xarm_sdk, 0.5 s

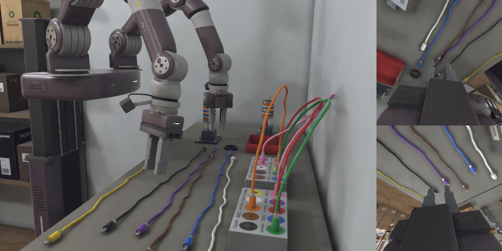R 414 -406 1014, -12 -12 -99, 84 -54 -4, 27. L 461 77 1013, -4 7 -100, -91 -41 0, 27. Base. Camera 678 -1088 1257, -26 94 -20, 96 27 0
right.set_servo_cartesian([413.8, -405.8, 1014.4, -178.0, 9.5, 57.7])
right.set_gripper_position(248)
left.set_servo_cartesian([461.4, 77.1, 1013.5, 179.7, 4.8, -66.1])
left.set_gripper_position(248)
base.move(0.0, 0.0, 0.0)

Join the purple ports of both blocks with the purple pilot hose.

right.set_servo_cartesian([386.8, -400.7, 1001.6, -176.2, 26.7, 73.4])
left.set_servo_cartesian([416.4, 108.2, 999.1, 179.1, 23.5, -78.6])
base.move(0.1, 0.1, 0.0)
